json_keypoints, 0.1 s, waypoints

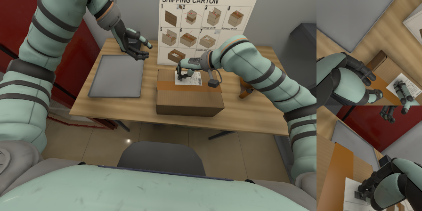R 452 -55 117, 9 18 -98, 43 88 20, 0, tips 10 35 101, 20 40 105, 3 42 105. L 452 77 236, 3 -91 -42, 1 -42 91, 18, tips 13 -24 105, 17 -55 105, 3 -55 105. Base. Camera 135 8 472, 43 5 -90, 9 -100 -1
{"right": {"points": [441.6, -77.0, 234.1, 448.0, -64.0, 114.6, 456.6, -46.4, 118.6], "thumb": [10.0, 35.3, 100.6], "index": [20.0, 40.1, 104.9], "middle": [2.7, 41.7, 105.0]}, "left": {"points": [448.7, 185.1, 286.7, 452.1, 68.4, 253.1, 451.7, 84.6, 218.5], "thumb": [12.8, -24.1, 104.9], "index": [17.5, -55.0, 105.4], "middle": [3.1, -54.9, 105.4]}, "base": [0.0, 0.0, 0.000]}

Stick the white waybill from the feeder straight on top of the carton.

{"right": {"points": [441.4, -77.9, 253.9, 447.9, -64.1, 134.5, 456.7, -46.3, 138.7], "thumb": [10.4, 40.1, 98.7], "index": [19.5, 37.4, 103.4], "middle": [2.8, 39.0, 104.1]}, "left": {"points": [447.5, 183.9, 286.8, 452.0, 67.2, 253.3, 451.3, 83.4, 218.6], "thumb": [12.9, -23.4, 104.9], "index": [17.5, -55.2, 105.4], "middle": [3.3, -53.4, 105.4]}, "base": [0.8, 0.3, -0.001]}
